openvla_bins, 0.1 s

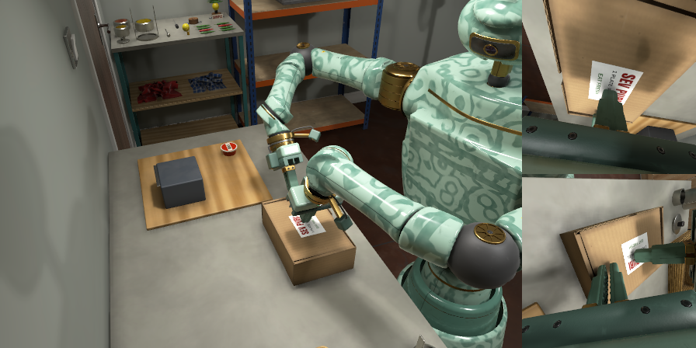R 83 53 1008, 24 97 -5, 22 -11 -97, 6. L 103 97 946, -13 51 85, -95 19 -26, 0. Base. Camera 1575, -4 -81 -58

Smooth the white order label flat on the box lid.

128 128 128 128 128 128 19 128 125 129 128 128 128 0 128 128 128
